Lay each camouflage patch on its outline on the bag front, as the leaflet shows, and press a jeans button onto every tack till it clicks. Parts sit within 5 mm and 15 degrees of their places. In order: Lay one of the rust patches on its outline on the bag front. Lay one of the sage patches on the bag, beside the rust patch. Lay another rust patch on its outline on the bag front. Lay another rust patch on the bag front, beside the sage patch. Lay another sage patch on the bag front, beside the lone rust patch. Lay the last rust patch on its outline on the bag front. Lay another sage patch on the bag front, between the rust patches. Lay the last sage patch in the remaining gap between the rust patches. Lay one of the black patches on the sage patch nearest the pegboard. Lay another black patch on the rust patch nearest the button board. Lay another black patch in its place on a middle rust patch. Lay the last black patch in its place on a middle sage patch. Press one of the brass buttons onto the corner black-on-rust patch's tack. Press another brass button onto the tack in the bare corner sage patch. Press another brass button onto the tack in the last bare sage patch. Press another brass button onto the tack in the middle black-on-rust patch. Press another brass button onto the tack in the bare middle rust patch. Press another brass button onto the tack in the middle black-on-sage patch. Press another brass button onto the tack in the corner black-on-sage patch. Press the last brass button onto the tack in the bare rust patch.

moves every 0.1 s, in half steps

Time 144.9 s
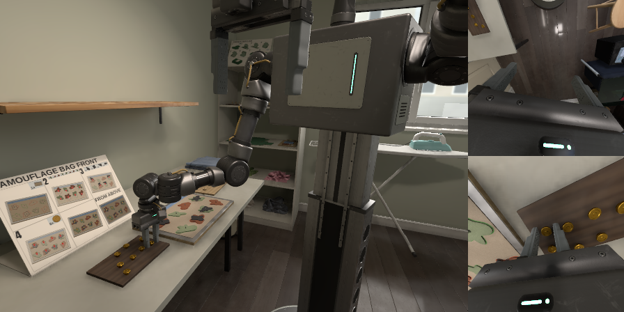C513 R431626443500600500448500415021e501564469 L509497333500600500573500432110e571421331

hold
hold
R500496500
R500486500
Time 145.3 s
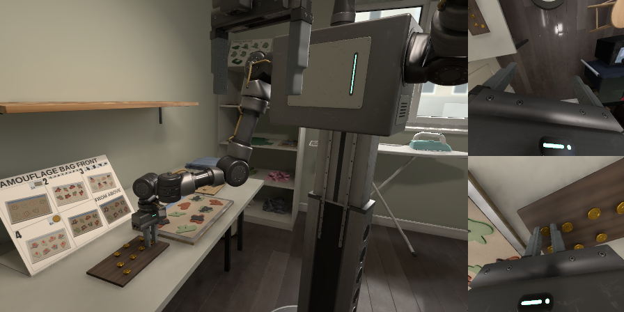C513 R431626443500600500448500415019e501564469 L509497333500600500573500432110e571421331

R501474504
R501458519
R499450539
R499458568
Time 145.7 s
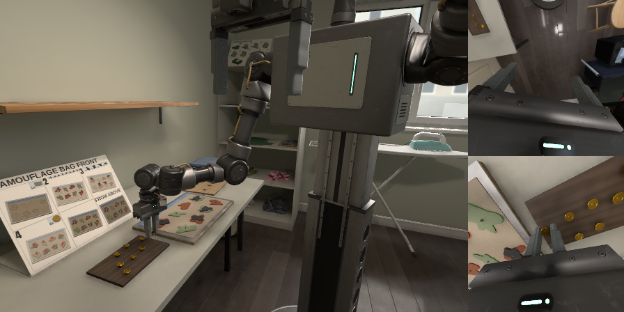C513 R431617448500600500448500415019e500564475 L509497333500600500573500432110e571421331

R498476593
R498492608
R498502608
R497506595
